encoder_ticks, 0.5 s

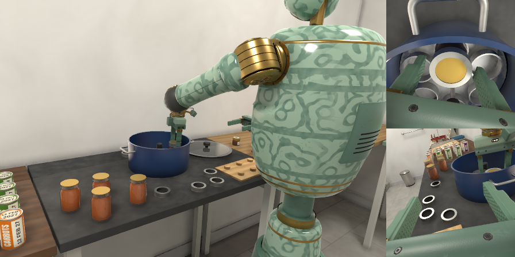R joints 15 37 -31 100 137 -64 113, 396 -82 193, 9 99 -10, 100 -9 0, 90. L joints 65 15 -69 59 91 -106 -32, 558 143 102, 2 5 -100, -96 26 -1, 70. Torso joints 437. Base. Camera -463 811 479, 78 -58 -25, -59 -81 6
2222,2470,1700,3188,3609,1321,3333,90,2787,2220,1266,2720,3083,844,1685,70,437,0,0,2048

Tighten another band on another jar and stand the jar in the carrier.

2222,2471,1700,3189,3609,1322,3333,90,2819,2255,1267,2818,3161,753,1810,70,437,0,0,2048
